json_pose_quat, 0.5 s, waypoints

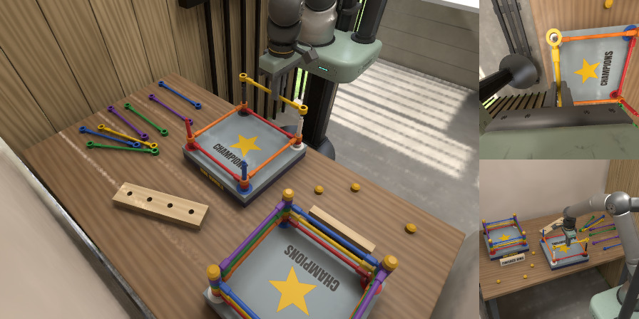R 485 161 188, 0 -1 -100, 100 -6 0, 8. Base. Camera 1035 531 654, -49 -46 -74, -67 74 -2
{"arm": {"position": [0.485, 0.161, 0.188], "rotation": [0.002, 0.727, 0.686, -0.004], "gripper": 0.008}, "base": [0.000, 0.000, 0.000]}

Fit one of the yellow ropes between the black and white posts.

{"arm": {"position": [0.486, 0.160, 0.176], "rotation": [0.001, 0.730, 0.683, -0.003], "gripper": 0.000}}
